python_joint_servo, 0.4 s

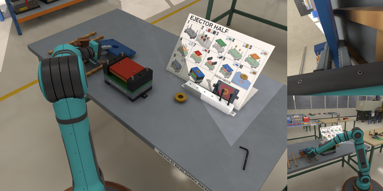R joints -73 10 112 -94 55 29, 454 673 53, 93 25 -26, -25 -7 -97, 14. Base. Camera 25 -404 793, 38 62 -69, 86 -51 1
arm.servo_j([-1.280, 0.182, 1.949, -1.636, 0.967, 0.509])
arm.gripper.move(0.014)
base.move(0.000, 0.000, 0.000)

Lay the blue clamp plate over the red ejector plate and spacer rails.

arm.servo_j([-1.282, 0.146, 1.902, -1.619, 0.981, 0.435])
arm.gripper.move(0.001)
